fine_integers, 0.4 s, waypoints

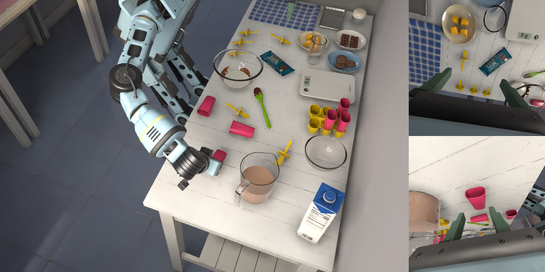R 396 -593 83, 8 62 -78, -99 12 -1, 54. L 475 151 226, 0 0 -100, 0 -100 0, 110. Base. Camera 614 -1196 1057, -23 56 -79, 93 36 -1
39601,-59329,8301,-17062,19259,5882,5443,47538,15059,22574,31411,7,-1,11000,0,0,0

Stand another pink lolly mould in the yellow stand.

39517,-58125,5983,-17090,19267,5864,6643,47536,15059,22571,31412,5,-2,11000,0,-6,0
